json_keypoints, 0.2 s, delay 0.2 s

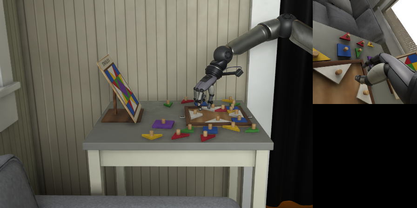R 530 -83 62, 0 0 -100, 64 77 0, 15, tips 13 20 105, 12 59 105, 6 36 62, -8 33 55. Base. Camera 363 1117 406, 27 -93 -27, -96 -27 -2
{"arm": {"points": [529.7, -82.9, 182.0, 518.3, -96.4, 62.0, 540.7, -69.3, 62.0], "thumb": [12.7, 20.1, 104.7], "index": [12.4, 59.4, 105.4], "middle": [5.6, 36.2, 62.1], "ring": [-8.5, 33.5, 55.2]}, "base": [0.0, 0.0, 0.000]}

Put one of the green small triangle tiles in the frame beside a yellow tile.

{"arm": {"points": [560.1, 7.6, 178.7, 549.6, -5.9, 58.6, 570.9, 22.2, 58.7], "thumb": [12.9, 19.9, 104.8], "index": [12.2, 59.2, 105.4], "middle": [5.6, 36.3, 62.3], "ring": [-8.5, 33.3, 55.3]}}
